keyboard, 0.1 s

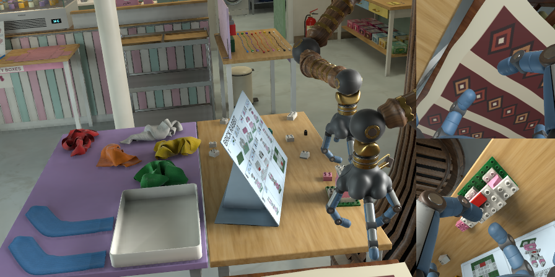R 402 771 1449, 0 100 0, -100 0 4, 19, tips 0 -20 164, 146 0 157, 0 19 164, -146 0 158. L 342 752 1056, 0 100 0, 100 0 -9, 53, tips 0 36 166, 146 0 158, 0 -36 166, -146 0 158. Base. Camera 909, -3 41 91, 100 8 0

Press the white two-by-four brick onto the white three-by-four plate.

R> z86 thumb 0 -34 7 middle 0 34 7
